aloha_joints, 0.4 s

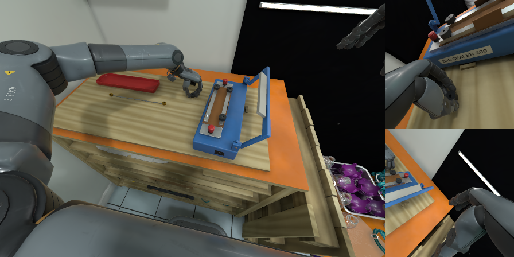R joints 47 92 -10 118 96 -84 28, 522 -303 320, 0 0 -100, 97 26 0, 96, tips 17 -13 122, 29 106 123, 6 107 125, -18 107 121. L joints 83 58 -87 87 113 -41 -26, 660 121 29, 0 0 -100, -48 88 0, 16, tips 17 -30 123, 25 -63 125, 6 -62 124, -14 -43 56. Torso joints 595. Base. Camera 123 14 482, 59 12 -80, 19 -98 0
[1.444, 1.013, -1.511, 1.513, 1.968, -0.722, -0.455, 0.16, 0.017, -0.030, 0.123, 0.025, -0.063, 0.125, 0.006, -0.062, 0.124, -0.014, -0.043, 0.056, 0.814, 1.610, -0.171, 2.052, 1.669, -1.470, 0.485, 1.00, 0.017, -0.013, 0.122, 0.029, 0.106, 0.123, 0.006, 0.107, 0.125, -0.018, 0.107, 0.121, 0.595, 0.000, 0.000, 0.000]

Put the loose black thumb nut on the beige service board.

[1.443, 1.012, -1.509, 1.510, 1.970, -0.725, -0.461, 0.16, 0.017, -0.030, 0.123, 0.025, -0.064, 0.125, 0.006, -0.063, 0.124, -0.013, -0.043, 0.056, 0.815, 1.610, -0.172, 2.052, 1.669, -1.470, 0.485, 1.00, 0.017, -0.013, 0.122, 0.029, 0.106, 0.124, 0.006, 0.107, 0.125, -0.018, 0.107, 0.121, 0.595, 0.000, 0.000, 0.000]
